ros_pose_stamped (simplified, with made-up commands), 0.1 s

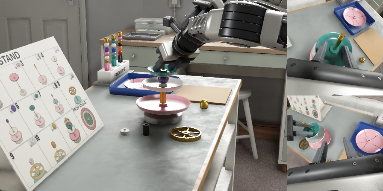R 505 -296 270, 64 42 -64, 55 -83 0, 42. L 555 -103 165, 51 -58 -64, -75 -66 0, 42. Base. Camera 352 1195 484, 19 -94 -30, -98 -20 0
right_pose: {position: {x: 0.5051, y: -0.2961, z: 0.2701}, orientation: {x: -0.868, y: -0.261, z: -0.405, w: 0.121}}
right_gripper: {position: 0.0419}
left_pose: {position: {x: 0.5551, y: -0.1029, z: 0.1648}, orientation: {x: 0.826, y: -0.374, z: 0.385, w: 0.174}}
left_gripper: {position: 0.0419}
base: {forward: 0.0000, left: 0.0000, turn_left: 0.000}

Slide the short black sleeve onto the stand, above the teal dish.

left_pose: {position: {x: 0.5537, y: -0.1010, z: 0.1668}, orientation: {x: 0.826, y: -0.374, z: 0.384, w: 0.174}}
base: {forward: -0.0002, left: 0.0000, turn_left: 0.000}
